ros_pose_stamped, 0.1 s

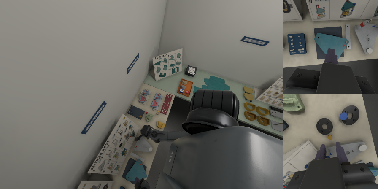R 198 -158 76, 0 0 -100, -94 33 0, 32. L 123 147 145, 41 -10 -91, -24 -97 0, 0. Base. Camera 188 -58 1019, 21 -43 -88, -90 -43 0
right_pose: {position: {x: 0.1978, y: -0.1581, z: 0.0759}, orientation: {x: 0.578, y: -0.816, z: 0.000, w: 0.003}}
right_gripper: {position: 0.0316}
left_pose: {position: {x: 0.1235, y: 0.1472, z: 0.1446}, orientation: {x: 0.970, y: -0.117, z: 0.212, w: 0.024}}
left_gripper: {position: 0.0000}
base: {forward: 0.0000, left: 0.0000, turn_left: 0.000}

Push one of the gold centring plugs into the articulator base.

right_pose: {position: {x: 0.1980, y: -0.1586, z: 0.0525}, orientation: {x: 0.577, y: -0.817, z: 0.001, w: 0.001}}
left_pose: {position: {x: 0.1233, y: 0.1469, z: 0.1445}, orientation: {x: 0.970, y: -0.117, z: 0.212, w: 0.024}}
left_gripper: {position: 0.0001}
base: {forward: -0.0002, left: -0.0002, turn_left: 0.000}
